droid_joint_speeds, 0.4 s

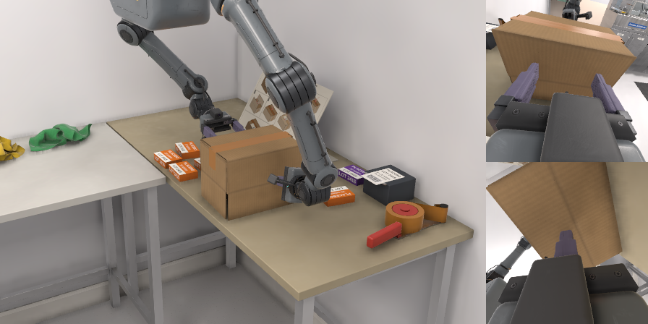R joints 7 53 -67 70 -23 55 107, 242 -237 123, 13 95 -27, -26 -23 -94, 0. L joints 11 38 -64 76 -37 42 -2, 249 53 159, -5 -99 -15, -100 5 0, 94. Torso joints 735. Base. Camera -787 -1671 972, 49 77 -41, 85 -53 1

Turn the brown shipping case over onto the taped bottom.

[-0.04, -0.07, 0.05, 0.11, 0.01, -0.17, 0.02, 1.00, 0.05, -0.26, -0.09, -0.28, 0.04, -0.01, -0.07, 0.00, 0.000, 0.000, 0.000, 0.000]
